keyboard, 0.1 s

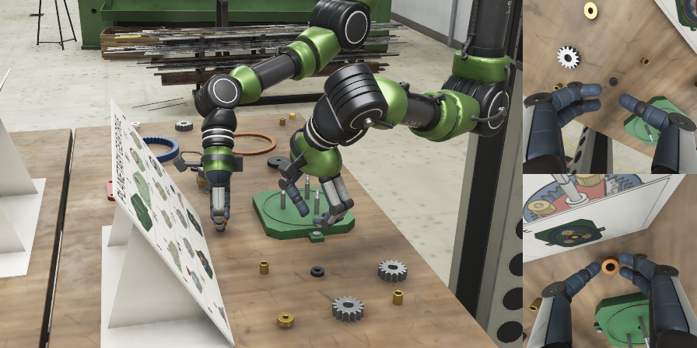R -80 595 1128, 0 100 0, -4 0 100, 25, tips 0 -22 145, 12 21 146, -12 21 146. L 86 499 940, 0 100 0, -71 0 71, 21, tips 0 20 129, 12 -18 130, -12 -18 130. Base. Camera 622, 0 41 91, 100 0 0

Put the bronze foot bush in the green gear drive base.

R> x7 thumb 0 1 0 index 0 -1 0 middle 0 -1 0
